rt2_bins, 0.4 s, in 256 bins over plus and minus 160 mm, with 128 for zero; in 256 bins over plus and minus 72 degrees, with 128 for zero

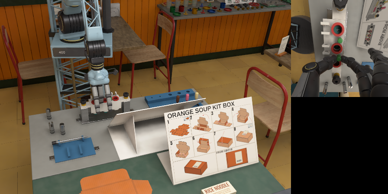R 519 164 920, 3 1 -100, 97 25 3, 6, tips 0 -18 174, 30 94 176, 0 11 177, -30 96 176. Base. Camera 1815 248 1786, -83 10 -55, 9 99 3

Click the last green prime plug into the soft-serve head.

0 128 128 132 128 128 128 255 128 120 132 128 127 128 128 139 136 128 126 129 128 128 128
